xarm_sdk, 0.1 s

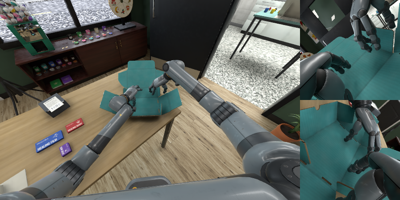R 663 -128 74, 12 -12 -98, 7 99 -12, 70, tips 24 15 124, 28 96 126, 6 107 124, -15 74 121. L 659 34 41, 40 -21 -89, -79 40 -46, 96, tips 17 15 120, 29 -106 123, 6 -107 124, -18 -107 121. Base. Head -6 50. Camera 126 -8 641, 63 -6 -77, -10 -100 0
right.set_servo_cartesian([662.6, -128.0, 73.9, -173.3, 7.6, 177.1])
right.set_gripper_position(617)
right.move_thumb(24.3, 15.4, 123.8)
right.move_index(28.0, 96.2, 126.4)
right.move_middle(5.6, 107.0, 124.5)
right.move_ring(-15.0, 74.4, 120.9)
left.set_servo_cartesian([659.4, 34.3, 40.8, -152.8, -0.4, -117.2])
left.set_gripper_position(850)
left.move_thumb(16.7, 15.2, 119.9)
left.move_index(29.1, -106.3, 123.0)
left.move_middle(5.6, -106.9, 124.3)
left.move_ring(-18.0, -107.2, 121.2)
base.move(0.0, 0.0, 0.0)
head.move(-5.6, 50.4)

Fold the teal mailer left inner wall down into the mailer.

right.set_servo_cartesian([663.1, -128.0, 73.6, -173.3, 7.5, 177.1])
right.set_gripper_position(536)
right.move_thumb(23.3, 25.9, 123.8)
right.move_index(28.4, 96.4, 126.4)
right.move_ring(-15.2, 74.4, 120.9)
left.set_servo_cartesian([659.1, 35.1, 35.3, -152.6, -0.5, -117.1])
left.move_thumb(17.5, 17.2, 118.9)
left.move_middle(5.6, -106.8, 124.3)
left.move_ring(-18.4, -107.2, 121.2)
